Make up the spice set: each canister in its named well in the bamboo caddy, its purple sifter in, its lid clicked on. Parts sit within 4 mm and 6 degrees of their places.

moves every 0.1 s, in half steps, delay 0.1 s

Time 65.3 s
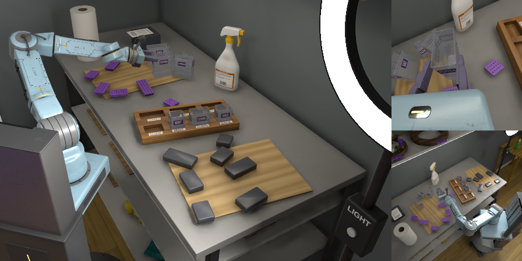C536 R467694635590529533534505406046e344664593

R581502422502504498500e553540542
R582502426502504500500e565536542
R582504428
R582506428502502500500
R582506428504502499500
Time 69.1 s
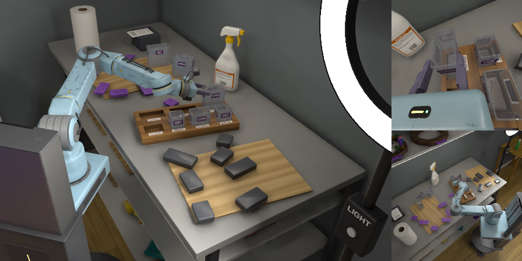C536 R520708593591530528530500405046e400685612

hold
hold
R500502500500500500512
R500500498
R501498496
R503492493
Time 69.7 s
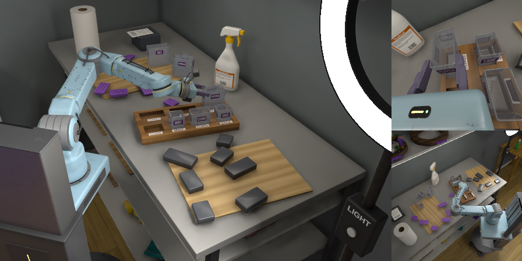C536 R520709592591530528530500405053e400686612

R503480495
R500468500
R493458517500500502500
R486454539501502504500
R478464564501508508503
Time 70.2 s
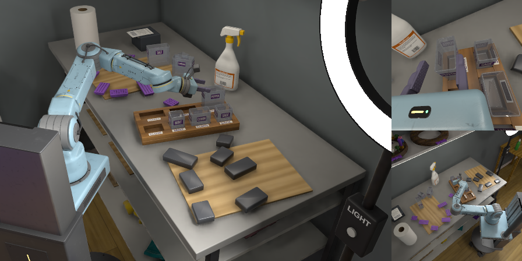C536 R520702593591531528530500405058e399680611

R470478582500514512500
R471488573500514512500e452444481
R478494554500510510500e474438476
R484500543500510510500e493420467
R484500541500510510500e507402454
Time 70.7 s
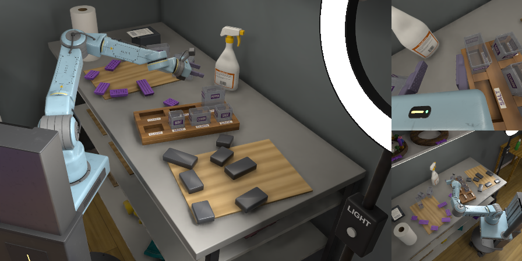C536 R513697610590539520520503402061e387665606

R486500537500510510500
R491502532499508508500
R491494530501506504500
R488494528501506504500
R488496526501506506500
